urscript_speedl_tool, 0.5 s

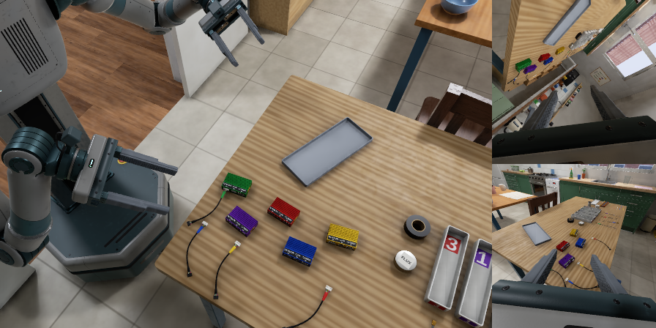R -175 659 382, 89 46 -5, -10 8 -99, 79. L -11 634 781, 46 11 -88, 78 -54 33, 77. Camera 866, -2 83 56, 100 2 0

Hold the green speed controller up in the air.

speedl(in_tool([-0.054, -0.166, 0.156, -0.24, -0.57, 0.15]), a=5) # right
rq_move(114) # right
speedl(in_tool([-0.051, -0.044, 0.120, 0.46, -0.13, 0.47]), a=5) # left
rq_move(102) # left
